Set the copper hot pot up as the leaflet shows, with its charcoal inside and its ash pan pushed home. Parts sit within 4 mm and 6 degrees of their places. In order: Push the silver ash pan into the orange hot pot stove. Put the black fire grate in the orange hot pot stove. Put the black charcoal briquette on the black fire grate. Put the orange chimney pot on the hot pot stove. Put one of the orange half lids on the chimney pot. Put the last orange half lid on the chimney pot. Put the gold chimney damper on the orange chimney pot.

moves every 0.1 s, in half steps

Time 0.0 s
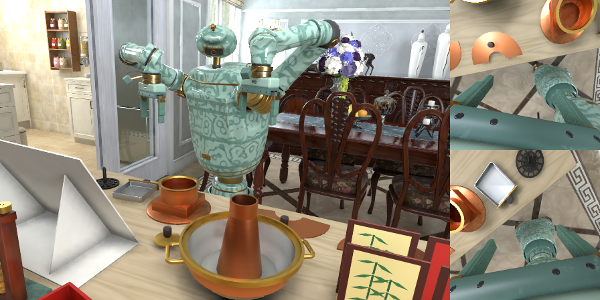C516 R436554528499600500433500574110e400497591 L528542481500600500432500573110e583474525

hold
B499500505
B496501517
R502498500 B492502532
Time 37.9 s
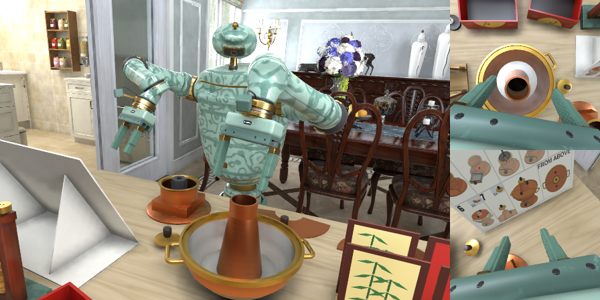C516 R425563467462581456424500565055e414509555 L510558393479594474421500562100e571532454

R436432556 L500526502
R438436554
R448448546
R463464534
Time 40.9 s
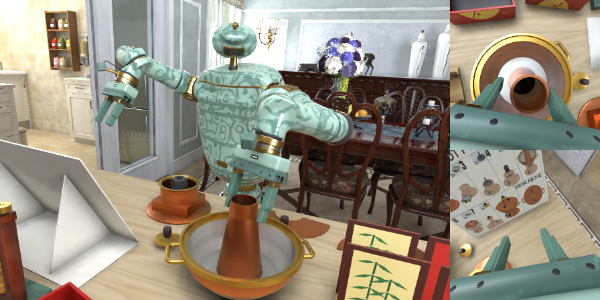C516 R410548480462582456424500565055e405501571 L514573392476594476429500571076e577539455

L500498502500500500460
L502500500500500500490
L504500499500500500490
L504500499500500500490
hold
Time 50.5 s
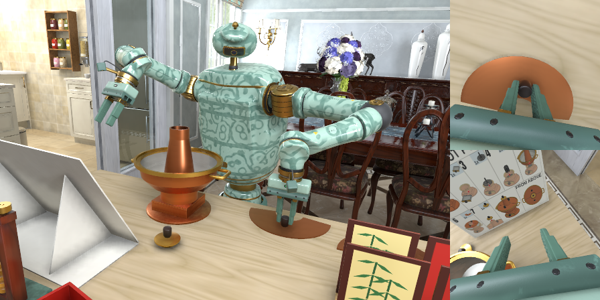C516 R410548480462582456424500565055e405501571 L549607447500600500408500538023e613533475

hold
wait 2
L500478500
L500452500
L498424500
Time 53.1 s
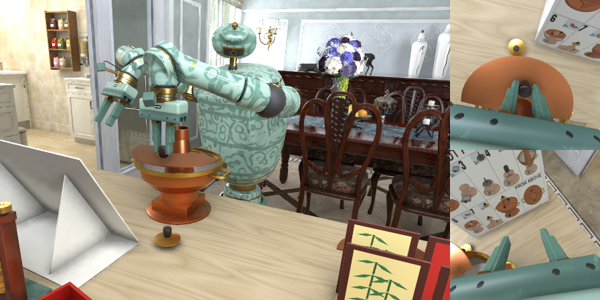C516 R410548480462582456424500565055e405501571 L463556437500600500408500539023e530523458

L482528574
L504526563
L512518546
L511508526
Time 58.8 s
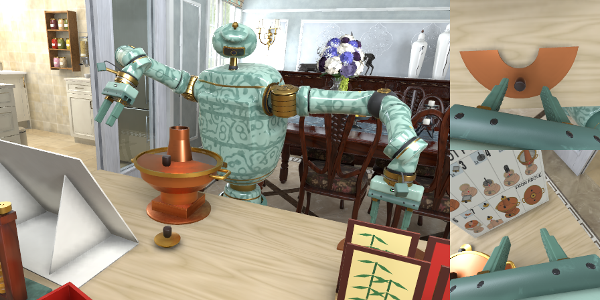C516 R410548480462582456424500565055e405501571 L610599427500600501421500561059e627526495

L510508503498500500497
L520520505498498500494
L520526505
L512526502500500500497
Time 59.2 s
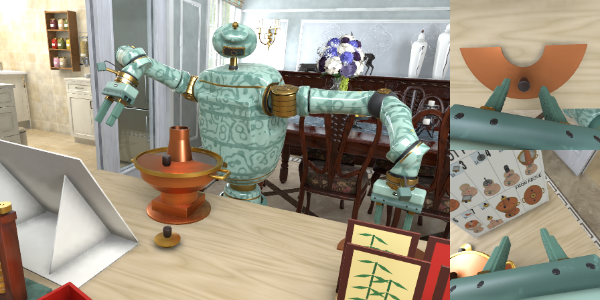C516 R410548480462581456424500565055e405501571 L613603428500600500420500561053e627526496

L504526501
L502524500
L502514502
hold
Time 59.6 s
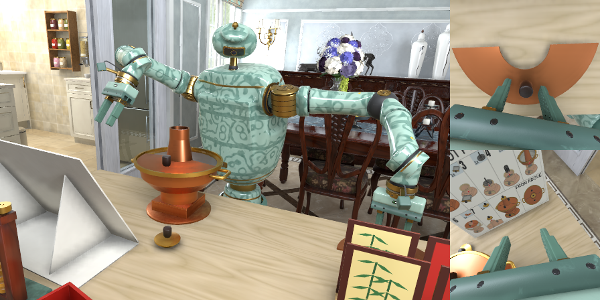C516 R410548480462582456424500565055e405501571 L613607428500600500421500561050e626527494

L500500502
L500500500500500500460
L500500500500500500460
L500498500500500500460
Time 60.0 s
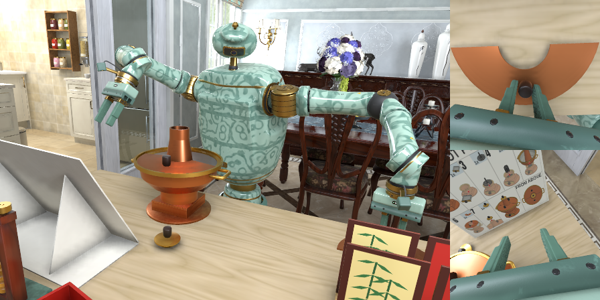C516 R410548480462582456424500565055e405501571 L613608428500600500421500561023e626527494

L500498500498500500490
L500498502498500500490
L500498502500500500490
hold
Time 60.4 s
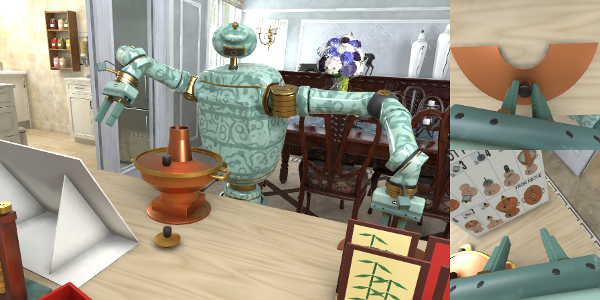C516 R410548480462582456424500565055e405501571 L613608428500600500421500561023e626527495

hold
hold
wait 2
L500476500
L500452500
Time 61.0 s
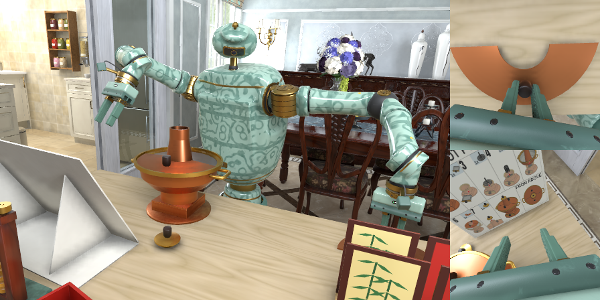C516 R410548480462582456424500565055e405501571 L613606428500600500421500561023e626527495

L500424502e508492517
L496402499e508492519
L489394492
L473402488
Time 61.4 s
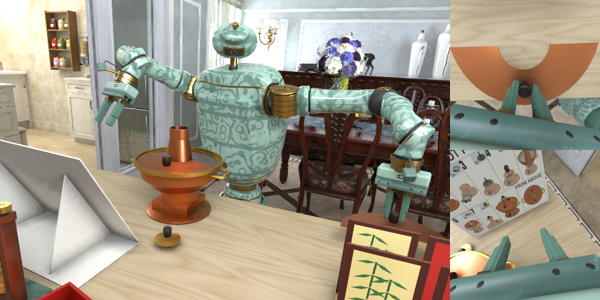C516 R410548480462581456424500565055e405501571 L613591428500600499421501561023e628524498

L443450501
L415498519500500502500
L398506539e500498500
R500498502 L396486555e501496504
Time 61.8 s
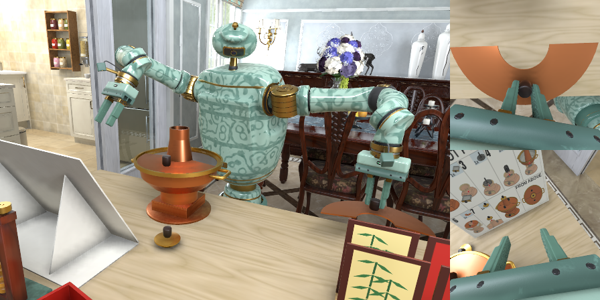C516 R410548480462582456424500565055e405501571 L600583429500600499421501561023e627522497

L395470563e500492502
L395466565e495490493
L397464565e492492485
L399462565e487494476
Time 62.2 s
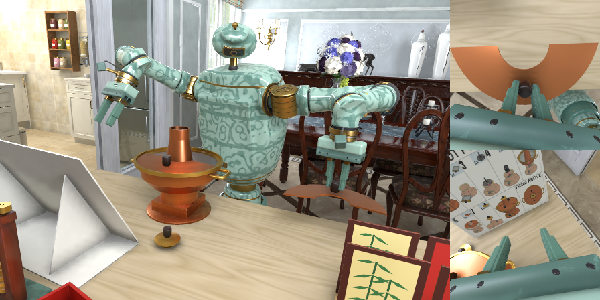C516 R410548480462582456424500565055e405501571 L576576443500600498421501561023e626521496

L402460568e482498467
L402460568504500503500e474506454
L400458568e465514441
L403458566e451532425
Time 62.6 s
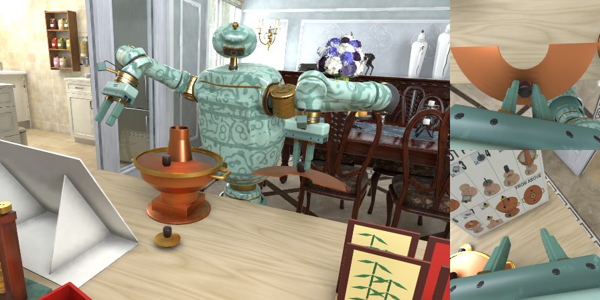C516 R410548480462582456424500565055e405501571 L555568457500600499420500561023e621521487

L402458568
L407460564502500500500
L427470549e418540421
L445476533e440502450
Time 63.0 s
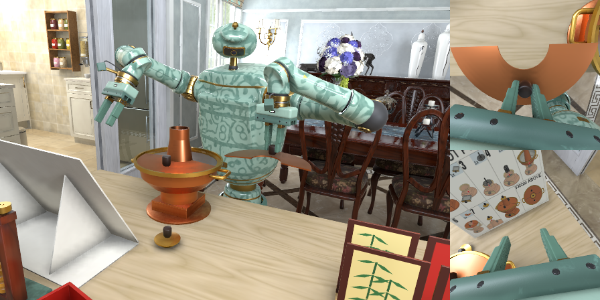C516 R410548480462582456424500565055e405501571 L537561469500600499420500561023e605532469

L458478527e460478469
L462482527e465474475
L462482525e460468479
L445478535e437462470
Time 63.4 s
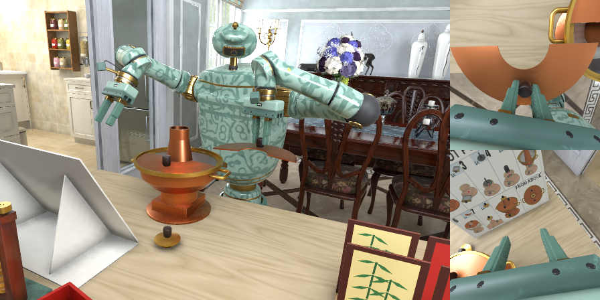C516 R410548480462582456424500565055e405501571 L530557473500600499420500561023e596527463

L419470550e403454459
L400468557
L393470559502502502500
L390476556
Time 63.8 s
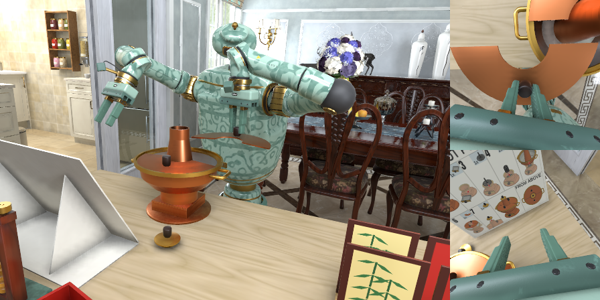C516 R410548480462582456424500565055e405501571 L510551485500600499421501561023e572517455

L389482550
L390498536e379490500
L398514521e397514503
L419534500e425538500
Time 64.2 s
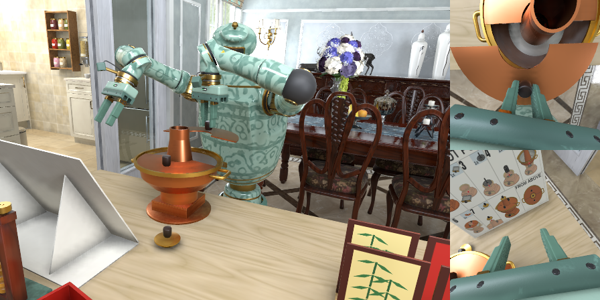C516 R410548480462582456424500565055e405501571 L487551492500600499421501561023e547514455

L442546482
L465548473
L481540475
L492524483
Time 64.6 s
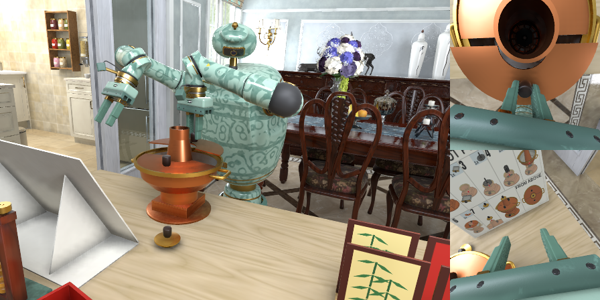C516 R410548480462582456424500565055e405501571 L479560488500600499421500561023e541523455

hold
hold
hold
L498506500
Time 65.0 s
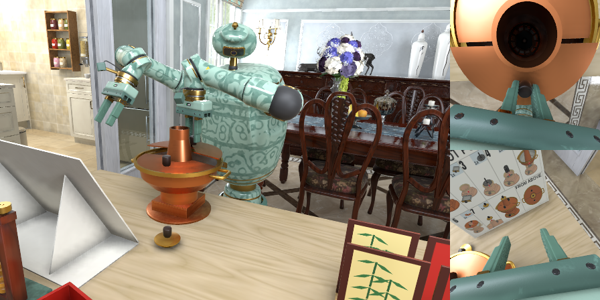C516 R410548480462582456424500565055e405501571 L478562487499600499421500561023e541524454

L494514497
L493518495500498500500
L495516495
L498514500
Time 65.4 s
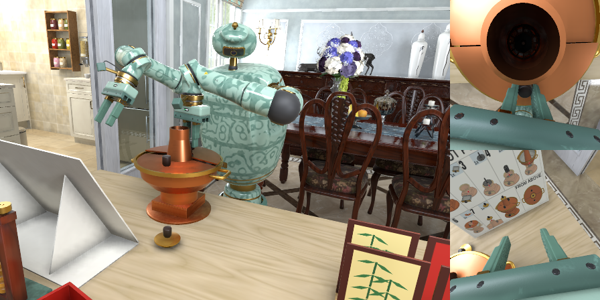C516 R410548480462582456424500565055e405501571 L477566486499600500420500560023e540527454

L500512500
L500512502
L502510502
L502506502
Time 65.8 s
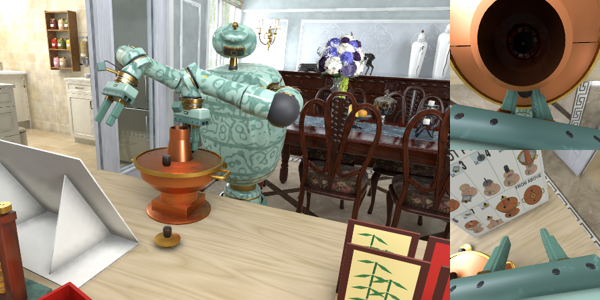C516 R410548480462582456424500565055e405501571 L477568486500600499420500560023e540528454

L502504502502500502500
hold
hold
L502504502502500500512
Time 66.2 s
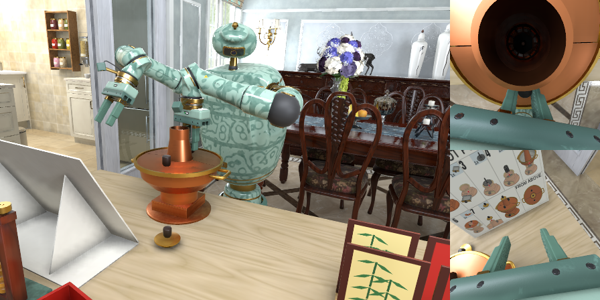C516 R410548480462582456424500565055e405501571 L477568486499600499420500560023e540528454

hold
hold
L500500500
hold
hold
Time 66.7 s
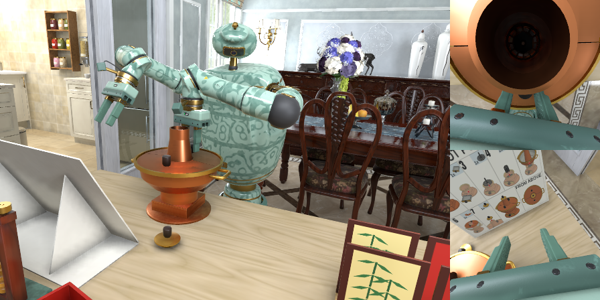C516 R410548480462582456424500565055e405501571 L477569486499600500420500560035e540529454

L502476502e498488502
L502448502500500500503e498468502
L500420500500502500500
L500404500498506502504
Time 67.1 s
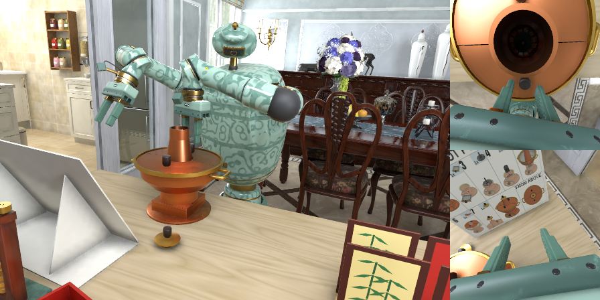C516 R410548480462582456424500565055e405501571 L477559486499600500421499561038e540523455

L498390498493520507500
L499388494486536512503
L493406477484548516500e519448511
L488430456483552520503
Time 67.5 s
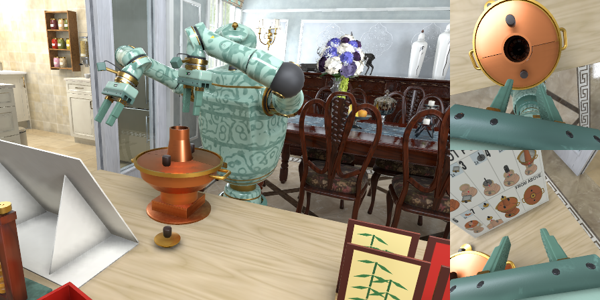C516 R410548480462581456424500565055e405501571 L476539485492600494433499574043e542508457

L483462429487554522500e530524488
L480490407489554523500e527562479
L478516390489548521500e519590478
L479532384491542521504e508604483
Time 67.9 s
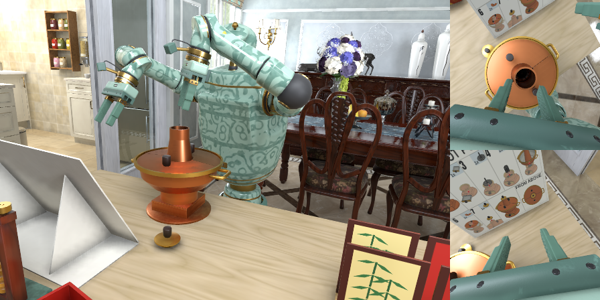C516 R410548480462581456424500565055e405501571 L472534466472596493471499596046e547519454

L481544387493534519500e497606492
L480552390496532518500
L480560392496532518500
L482566395498534518505
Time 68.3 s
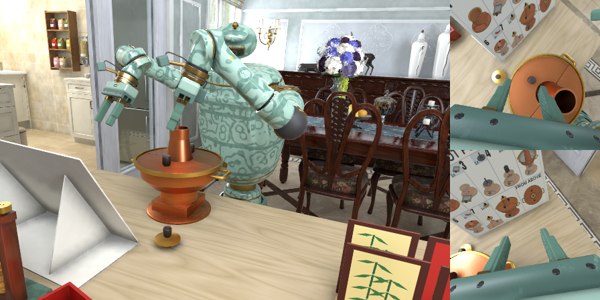C516 R410548480462581456424500565055e405501571 L467543443459591500496499600050e545539454

L485574401497538520500
L487582412499540520503
L491592430503546523500
L496598453505548525500e465546522
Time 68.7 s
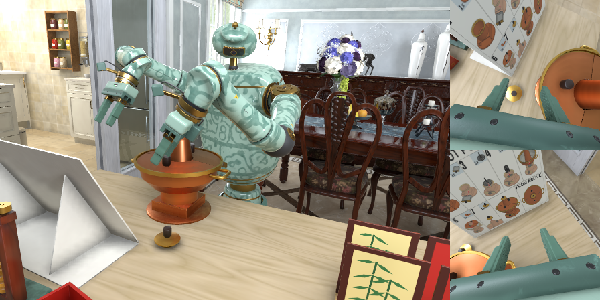C516 R410548480462581456424500565055e405501571 L464559425449585516528498596058e538551457

L503606478505546523500e475548521
L506612499506538519500e486546518
L507612507503522510500
L507600507499508504503
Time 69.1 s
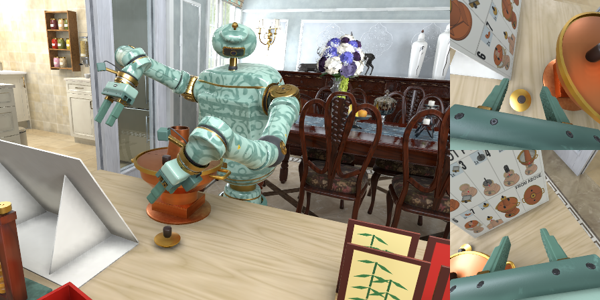C516 R410548480462582456424500565055e405501571 L465582422446576535553500585058e535560461

L507582505
L504558501
L502528500
hold
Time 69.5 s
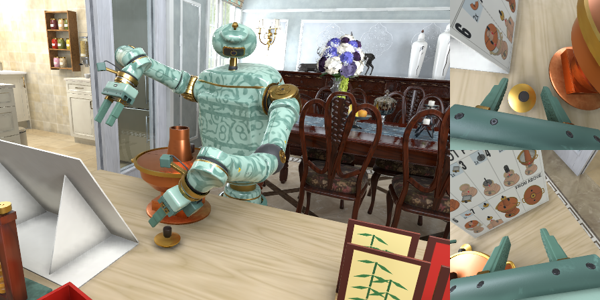C516 R410548480462582456424500565055e405501571 L466595423446576535554500584061e536566463

hold
hold
hold
hold
L506512499500500500495
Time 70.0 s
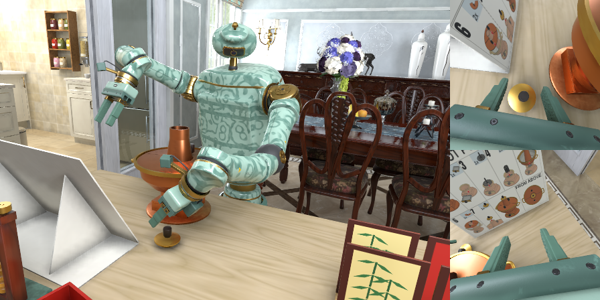C516 R410548480462582456424500565055e405501571 L466595423446577534554500584061e536566463

L510524497500500500492
L510532499
L506530501500500500497
L504528503
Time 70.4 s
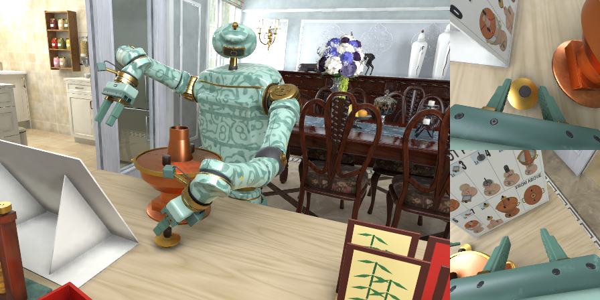C516 R410548480462582456424500565055e405501571 L468601423446576535554500584050e536568464

L502524500
L500516500
hold
hold
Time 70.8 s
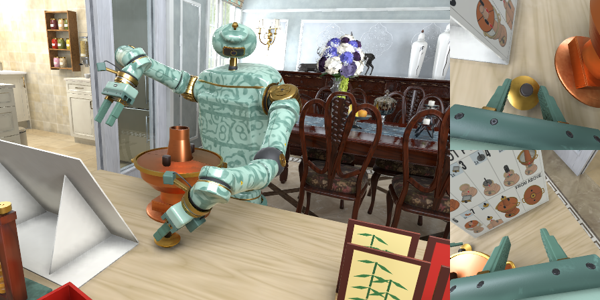C516 R410548480462582456424500565055e405501571 L468604422446576535554500584050e536569465

L502498502500500500460
L502500502500500500460
L500500500500500500467
hold
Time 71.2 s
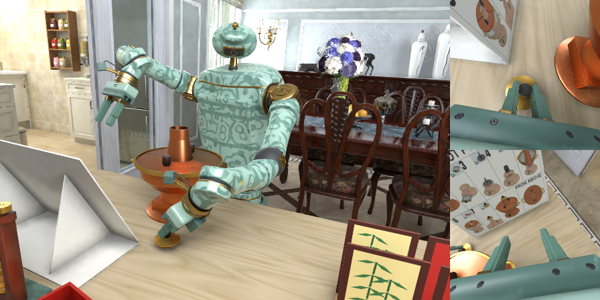C516 R410548480462581456424500565055e405501571 L468604423446576535554500584021e536569465

hold
hold
L500478502
L500456502
L498426500
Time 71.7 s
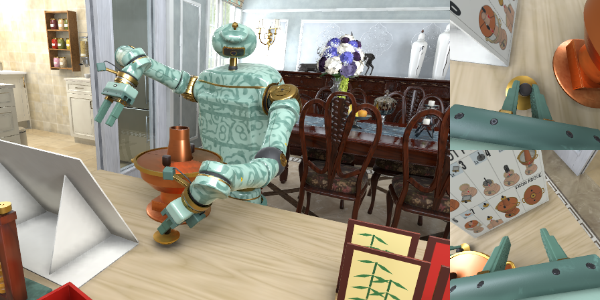C516 R410548480462582456424500565055e405501571 L468600423446577535554500584021e537568464

L496408499500498500500
L490394499500494500500
L484388498500492502500
L476384499502490502500
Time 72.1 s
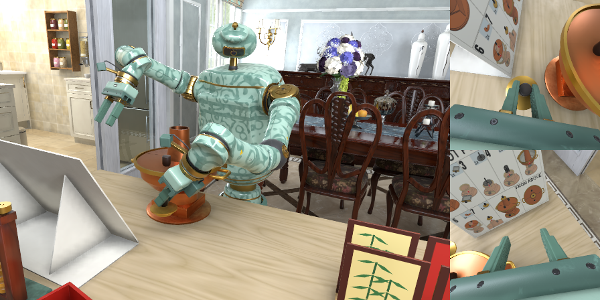C516 R410548480462582456424500565055e405501571 L466580422444577532550500587021e536561461

L469386504502488500500
L475392525500486500500
L487398551500488500500e509486493
L503412571500490502500
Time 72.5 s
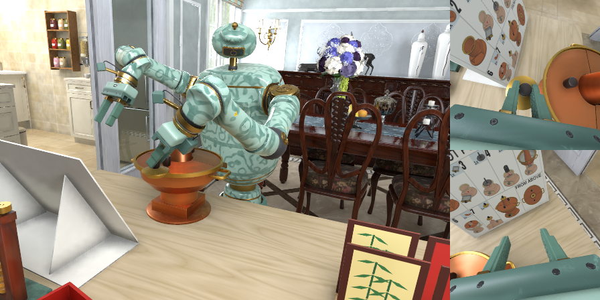C516 R410548480462582456424500565055e405501571 L461557427442577526541500591021e535553458

L511422584502494502500
L516430595502498500500
L519434599
L523438602
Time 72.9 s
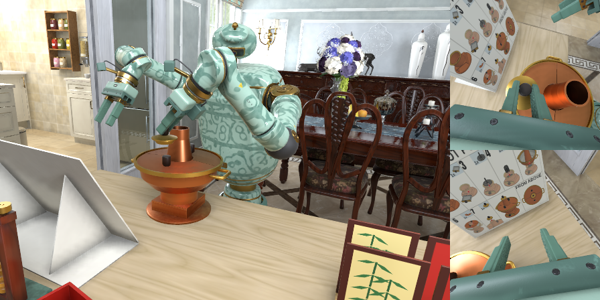C516 R410548480462582456424500565055e405501571 L463544443440577523538501593021e543551456

L525444602e527478491
L524454596e519480494
L521468587e515484496
L516492563
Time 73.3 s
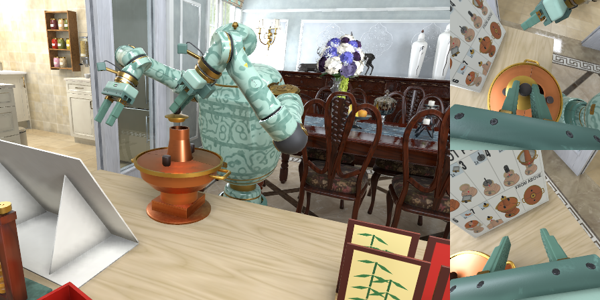C516 R410548480462582456424500565055e405501571 L468533463440576524538501593021e548547454

L509512538
L504514517
L503506506
hold
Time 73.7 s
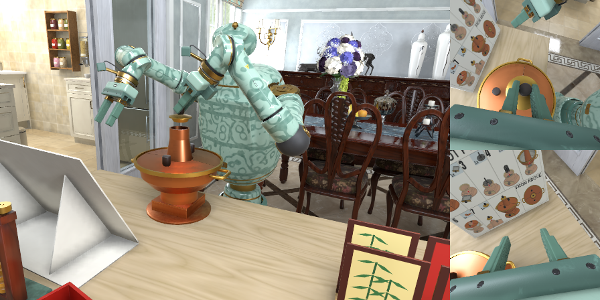C516 R410548480462582456424500565055e405501571 L469535469440576525538500592021e549548454

hold
L496510501
L494522501
L496526503502502500500
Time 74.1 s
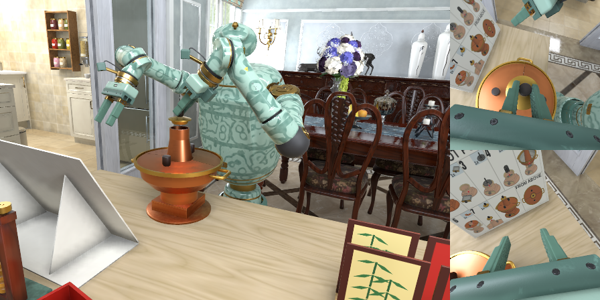C516 R410548480462582456424500565055e405501571 L469537470440576525538500592021e549550455

L498524502
L500522502500500500500
L502522502
L500516498
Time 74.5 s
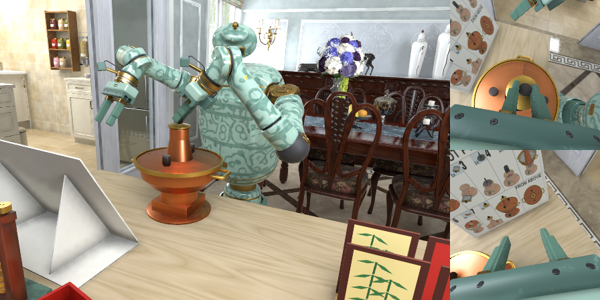C516 R410548480462581456424500565055e405501571 L468542470440576525539500592021e550554456

hold
hold
L500502498500500500519
hold
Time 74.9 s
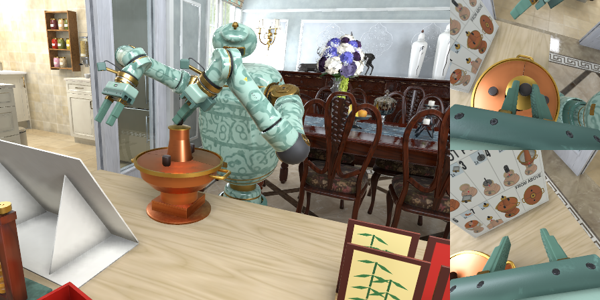C516 R410548480462581456424500565055e405501571 L468543470440576526539500592022e550555456

hold
hold
hold
hold
hold
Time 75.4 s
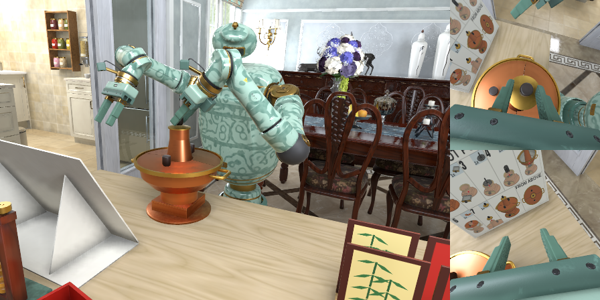C516 R410548480462582456424500565055e405501571 L468543470440576526539499592040e550555456

L500474502e491482495
L501448506e485460490
L503428521e485440488
L506420543e487432488
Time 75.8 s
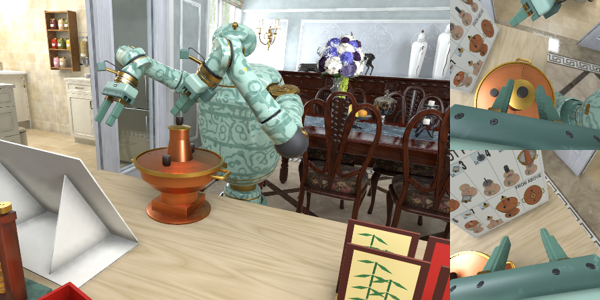C516 R410548480462582456424500565055e405501571 L468534471440576526539499592040e548548455

L512430576e489438491
L516446605e489446494
L519456619e482446500
L520460622500502500500e473442503
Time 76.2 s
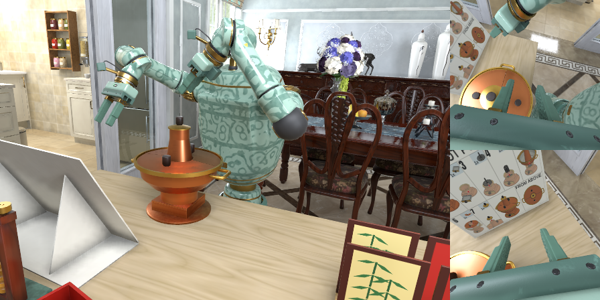C516 R410548480462582456424500565055e405501571 L471522490440576525538500592040e545535453

L521464618e469438506
L518466609e466434510
L515472589e470446510
L512480564
